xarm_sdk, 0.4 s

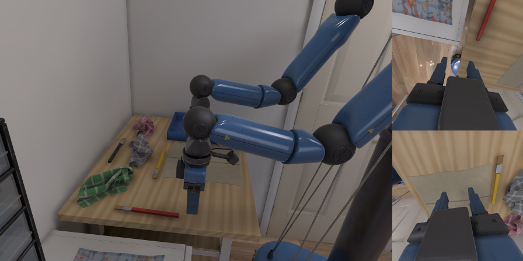R 578 -50 122, 0 0 -100, 100 -7 0, 50. L 590 233 123, 0 0 -100, -7 -100 0, 50. Base. Camera 614 753 583, -3 -90 -44, -100 0 6
right.set_servo_cartesian([577.9, -50.1, 122.3, -179.8, 0.1, 86.0])
right.set_gripper_position(452)
left.set_servo_cartesian([589.5, 232.6, 122.7, -180.0, -0.1, -4.1])
left.set_gripper_position(452)
base.move(0.0, 0.0, 0.0)

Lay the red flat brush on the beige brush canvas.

right.set_servo_cartesian([578.4, -50.2, 122.0, -179.7, 0.1, 86.0])
left.set_servo_cartesian([590.1, 232.5, 122.4, -179.9, 0.0, -4.1])
base.move(56.2, -31.4, 0.0)
